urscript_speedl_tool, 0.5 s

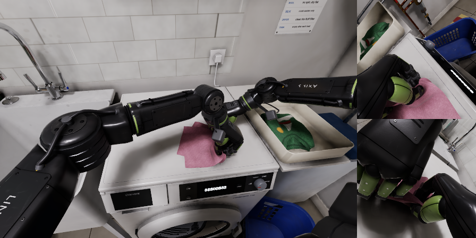R 151 439 418, -18 98 -1, -98 -18 2, 1, tips 16 42 122, 21 58 125, 5 59 125, -12 56 122, -27 58 109. L 148 437 314, -15 99 0, -99 -15 1, 2, tips 15 -40 123, 21 -56 125, 4 -57 125, -13 -54 122, -28 -57 109. Base. Head -18 42. Camera 1317, 0 67 74, 100 0 0

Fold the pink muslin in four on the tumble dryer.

speedl(in_tool([0.000, -0.018, -0.004, 0.00, 0.00, 0.00]), a=5) # right
rq_move(186) # right
set_thumb([-0.001, -0.031, 0.006]) # right
set_index([0.000, 0.022, 0.003]) # right
set_middle([-0.002, 0.018, 0.002]) # right
set_ring([0.000, 0.020, 0.000]) # right
set_little([0.000, 0.020, 0.000]) # right
speedl(in_tool([0.001, -0.018, -0.005, 0.13, 0.01, 0.00]), a=5) # left
rq_move(185) # left
set_thumb([0.000, 0.020, 0.002]) # left
set_index([0.000, -0.018, 0.002]) # left
set_middle([0.000, -0.016, 0.001]) # left
set_ring([0.000, -0.022, 0.001]) # left
set_little([0.001, -0.019, 0.000]) # left
set_base([0.000, 0.000, 0.000])
set_head([0.00, 0.00])
